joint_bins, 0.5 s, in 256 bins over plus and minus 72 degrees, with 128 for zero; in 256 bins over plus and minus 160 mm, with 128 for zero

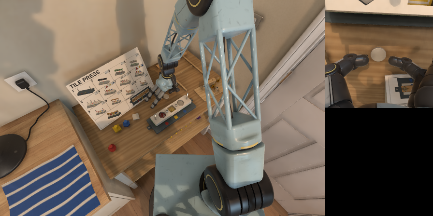R joints -15 40 5 115 -5 25 -105, 608 196 824, -2 1 -100, -61 79 2, 42, tips 0 -34 158, 30 124 157, 0 31 160, -30 125 157. Torso joints 510. Base. Head 1 59. Camera 8 205 1646, 52 1 -85, 2 -100 0

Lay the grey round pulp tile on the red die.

128 131 128 128 128 126 129 71 128 128 128 128 128 128 128 128 128 128 128 128 128 128 128 128 128 128
